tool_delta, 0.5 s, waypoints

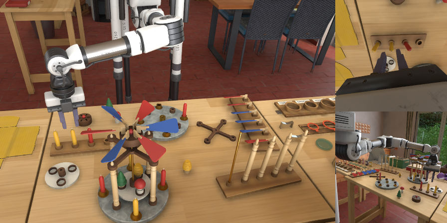R -294 587 709, 0 100 1, 92 0 38, 28. Base. Camera 703, 3 59 80, 100 -5 0

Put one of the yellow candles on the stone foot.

R500501542500499500500 B500500500
